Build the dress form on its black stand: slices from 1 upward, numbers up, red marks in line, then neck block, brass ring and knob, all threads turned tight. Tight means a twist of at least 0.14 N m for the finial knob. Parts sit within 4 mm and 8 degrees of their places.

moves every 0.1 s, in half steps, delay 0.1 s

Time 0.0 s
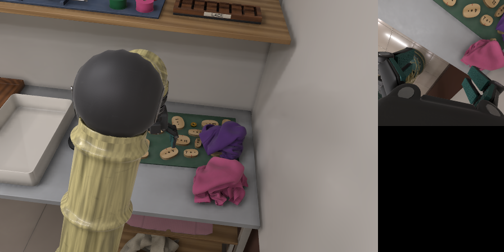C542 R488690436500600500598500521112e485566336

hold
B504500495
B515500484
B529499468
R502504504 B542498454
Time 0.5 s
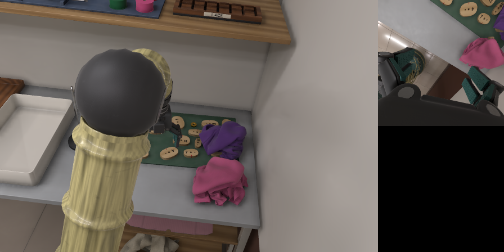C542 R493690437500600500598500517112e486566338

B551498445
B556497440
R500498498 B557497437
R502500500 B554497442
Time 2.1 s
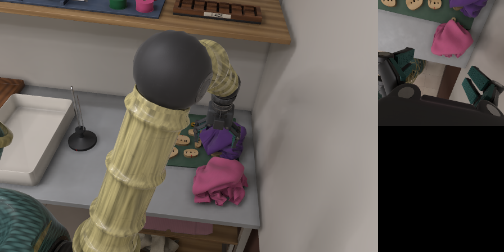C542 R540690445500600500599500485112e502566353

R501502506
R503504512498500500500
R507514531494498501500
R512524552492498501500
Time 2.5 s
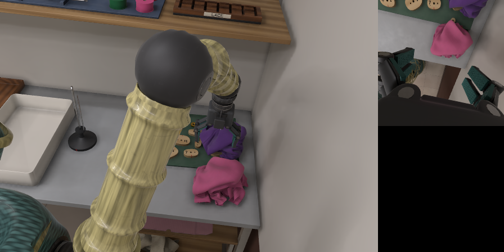C542 R540691447500600499599500485112e503566355

R520538573490498501500
R524546585488498501500
R528552594490498501500
R527556598492498501500
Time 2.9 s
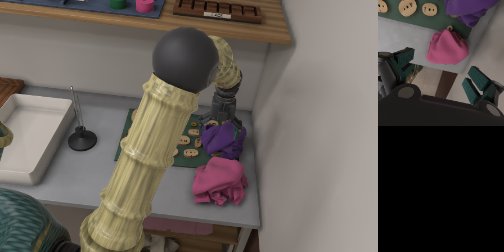C542 R545700463499599490599500487112e507574374

R527558598494496501500
R527556598496496500500
R525552595
R524548591502498500500
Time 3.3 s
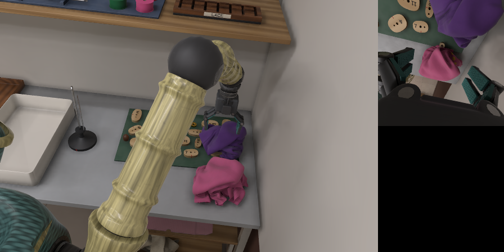C542 R552712485498599484599500489112e513590397

R521540577502498500500
R517530560502498498500
R510516537
R502504520
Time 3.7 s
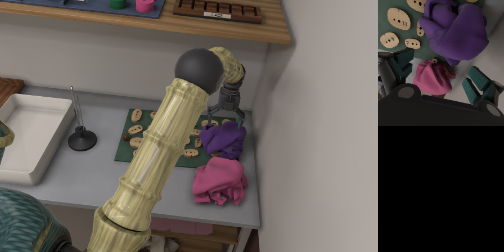C542 R556721501498599484600501491112e517604412

R499498508
hold
hold
hold
hold
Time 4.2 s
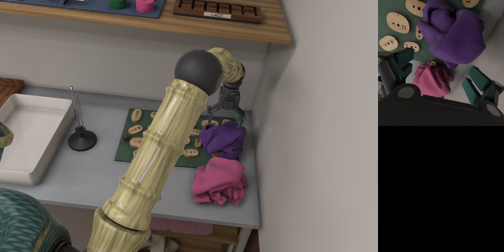C542 R556721502498599485600500491112e517606414

hold
hold
R498498500
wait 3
R504500504500506500500
R509502507502514500500
R513508512506536499500
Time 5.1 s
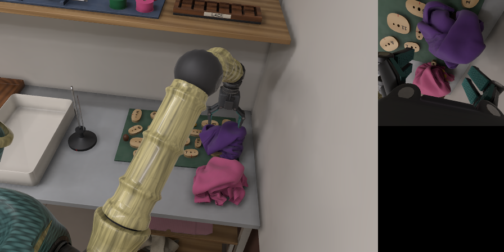C542 R557721503498599485599500489112e517606414

R517514514508562497500
R515522512509582495500
R511526509511594493500
R509530505509600491500
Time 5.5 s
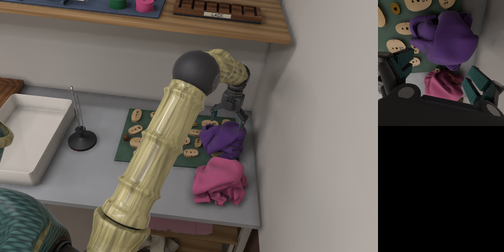C542 R560724505495600492586500448112e515608417

R506530503507598491500
R504530504503588492500
R504532502500576496500
R504532500500550498500
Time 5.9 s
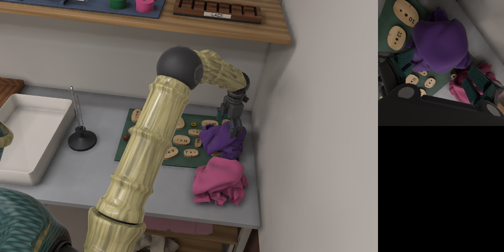C542 R562731507498600499528500404112e504610423

R502532500500524498500
R500532500500510498500
R500530500
R500530500
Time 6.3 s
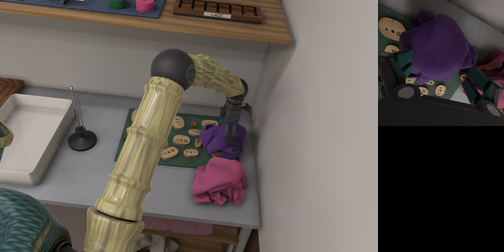C542 R562738507499600499503499400112e501615428

R500532500
R500530500
R500526500
R498520500
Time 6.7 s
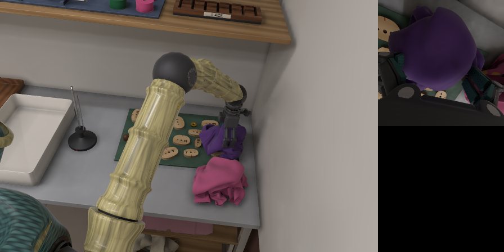C542 R563745507499600499503499400112e502618430

R498514500
hold
hold
hold
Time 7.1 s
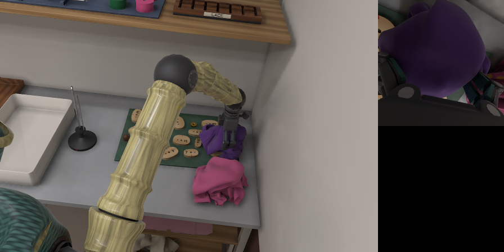C542 R562749507499600499503499400112e503620431

hold
R500500500500500500460
R500500500500500500460
R500498500500500500460
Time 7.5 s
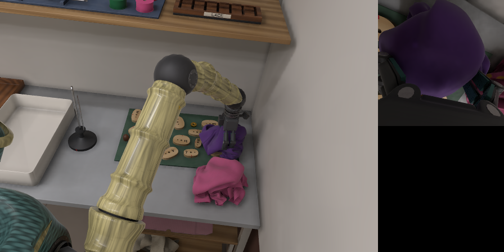C542 R563749507499600499503499400110e503620431

R498498500500500500460
R498498498500500500460
R498498498500500500460
R500498500500500500462
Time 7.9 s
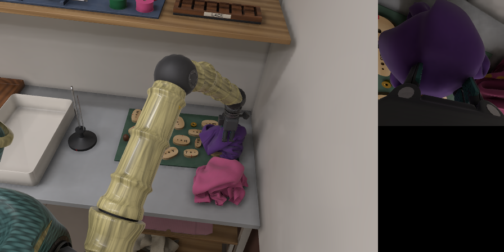C542 R562749507499600499503499400038e503620431

hold
hold
hold
hold
R498494500
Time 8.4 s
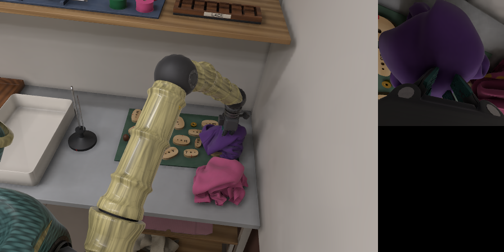C542 R563749507499600499503499400000e503620431

R498486500
R498468498
R498452496
R496438496
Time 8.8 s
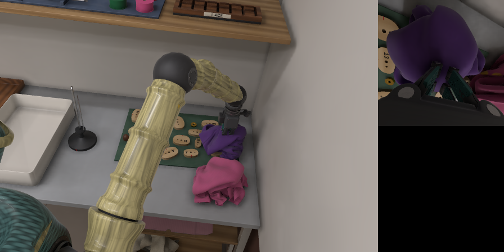C542 R562744507499600499503499400000e503618430

R494432495
R494436495
R496444496
R498464498
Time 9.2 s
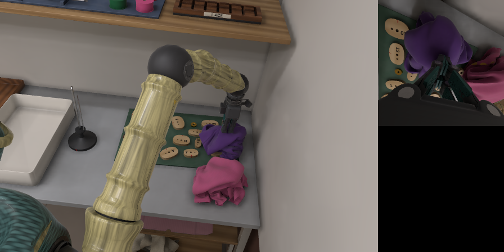C542 R562730506499600499503500400000e500611425

R500482500
R500494500
hold
hold
R493498495500492500540
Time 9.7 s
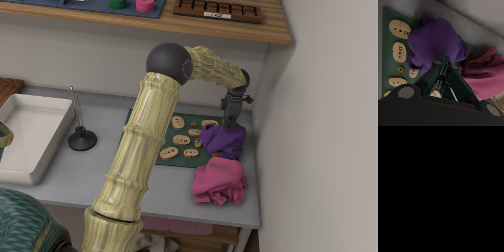C542 R562726506499600499503499400000e499608424

R485498486500482498540
R469502470503456494540
R451508454503428492540
R442528445505410491540
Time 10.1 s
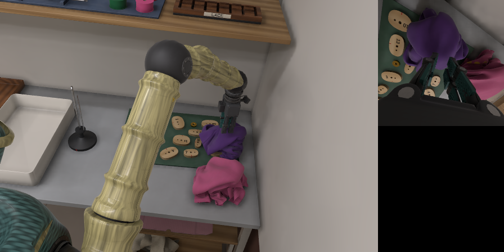C542 R558727502501600500521500402037e498604420

R444550447507404491540
R453572456507418493531
R468584466504442496500
R482584480502468498500
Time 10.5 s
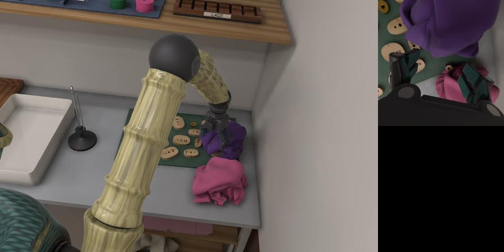C542 R547737491506600508577500437095e503596411

R493574489502488500500
R500550496500498500500
R502526498
hold
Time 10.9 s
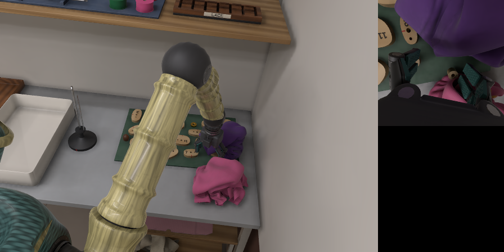C542 R545753488506599509586500449095e509603415

R498500500
hold
hold
R504494504500504500480
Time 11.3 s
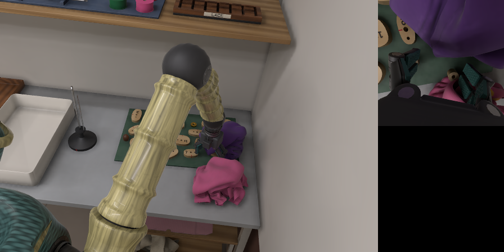C542 R545755488506599509586500449095e509603415

R507490511498512502500
R516492522496528504500
R524500535493542507500
R531502542491548509500
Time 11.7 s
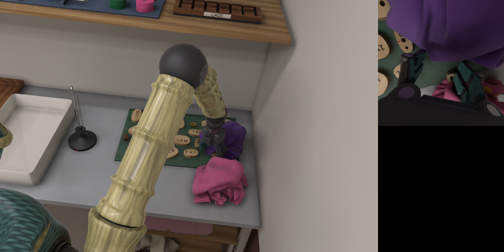C542 R547753492505600506577500436075e508605417

R529500542491548509500
R519502528495534506500
R510508515498518504500
R505514507500508502500
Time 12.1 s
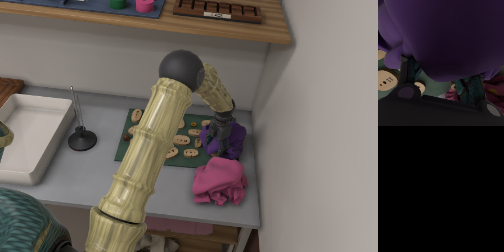C542 R553754499500600500555500416075e507613425

R502520502
R498518500
R498510500
hold
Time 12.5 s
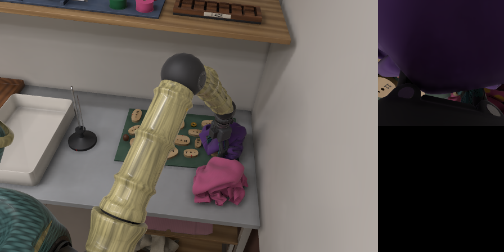C542 R553758500499600500553500415075e508616427

hold
R498500500500500500463
hold
hold
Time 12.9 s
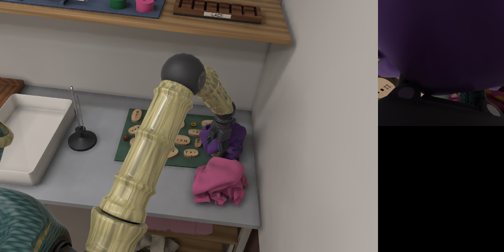C542 R553758500499600500553500415066e508617427

R500498500
hold
R494496497
R485492492
R466484484
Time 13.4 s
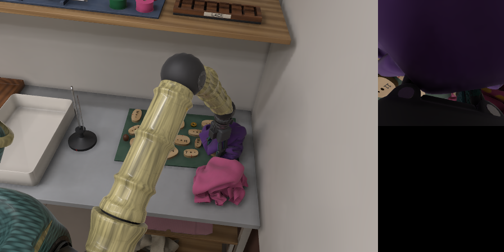C542 R552758500499600500553500415058e508616427

R447476474
R434472464
R425474455
R421478449
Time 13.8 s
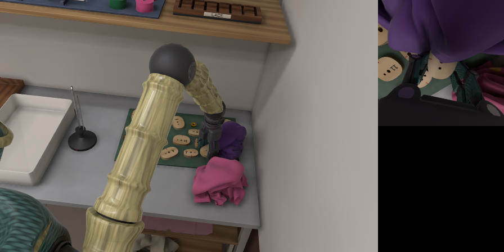C542 R540753493499600500553501415058e501608423

R422480447
R422486445
R422492443
R424498441
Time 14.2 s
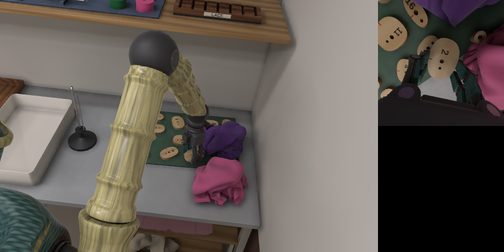C542 R523750481500600500553500415058e490598417

R424500441
R426506441
R430512440
R440516447
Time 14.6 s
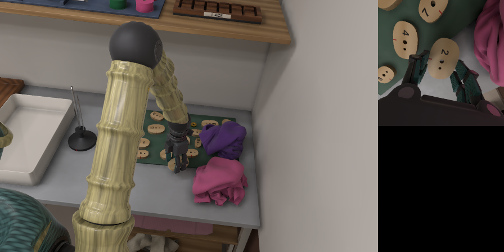C542 R506751469500600500553500415058e481591412

R451518454
R467514470
R483508486
R493502495
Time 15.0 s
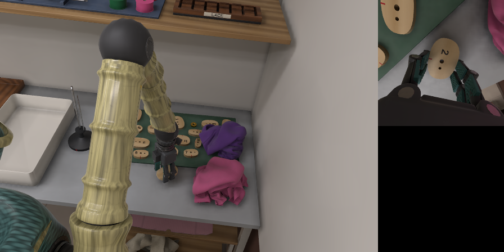C542 R497754460499600500553500415058e476589411

hold
hold
hold
R500504500
R500512500
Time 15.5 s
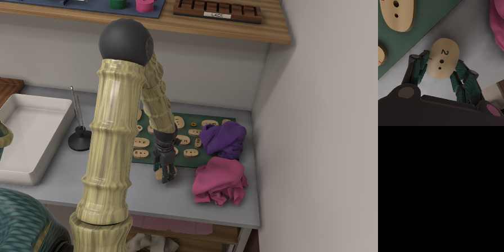C542 R497754460499600500553500415058e476589411

R500520500
R500524500
R500518500
R500510500
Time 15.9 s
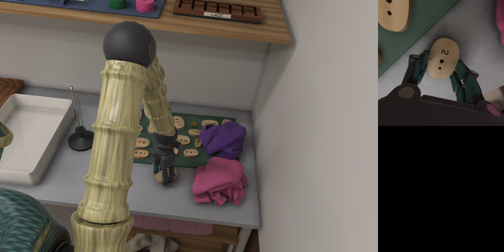C542 R497759460499600499553500415058e477592413

hold
hold
hold
R498500500500500498512
hold
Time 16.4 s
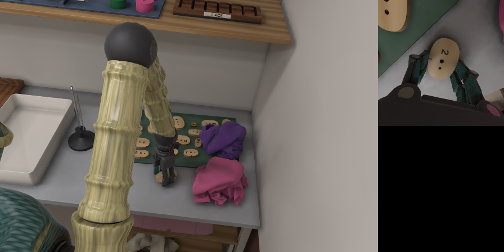C542 R497759460499600500553500415058e477593414

hold
hold
hold
hold
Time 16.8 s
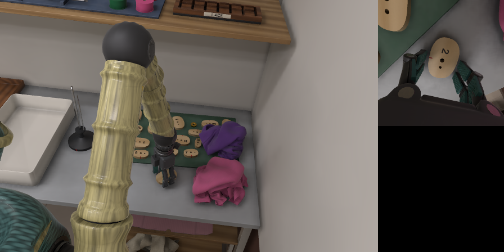C542 R497760460500600500553500415071e476593415

R500496500
R500490500500500498500
R496472502505498494500
R489450505510498487500
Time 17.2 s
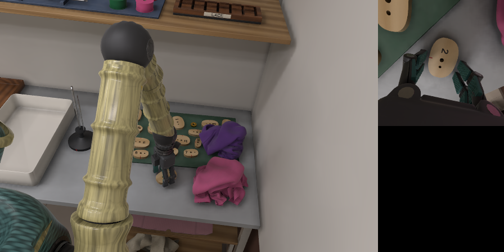C542 R497758460501600500553500415071e475592414

R475430511512490481500
R455416525517472478500
R435416541521450478500
R420426547523430478500
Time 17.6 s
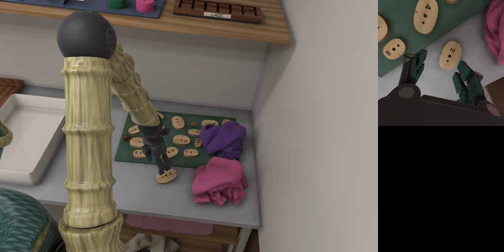C542 R489742464514598513566500424071e457583404

R407440556526414483500
R399454559529406489500
R397468559531404493500
R395476556532404500500
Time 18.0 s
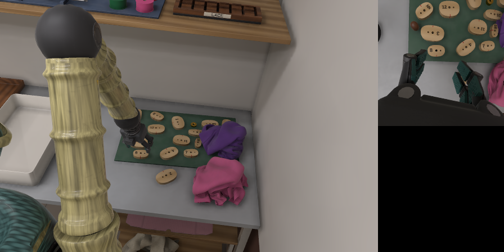C542 R469730477508591541598500481071e453576391

R402484551530412505500
R417492543525426511500
R430496534521436512500e673554538
R436498531517442512500
